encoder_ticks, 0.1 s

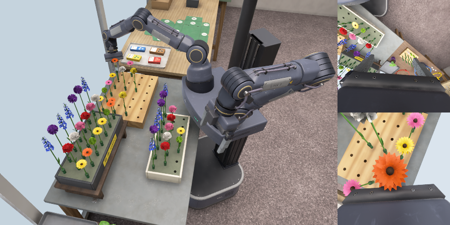R joints 35 56 -28 56 32 80 34, 459 -507 880, 5 52 -86, 100 -10 0, 14. L joints -26 -22 -25 100 -29 88 -2, 300 369 1234, 19 0 -98, 0 100 0, 110. Torso joints 576. Base. Camera 624 773 1914, -25 -61 -75, -93 37 1
2442,2688,1732,2690,2416,2960,2440,14,1748,1803,1766,3190,1718,3053,2030,110,576,0,0,2048

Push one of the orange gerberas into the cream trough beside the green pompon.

2441,2686,1732,2690,2416,2962,2441,13,1748,1803,1766,3190,1718,3053,2030,110,576,0,0,2048
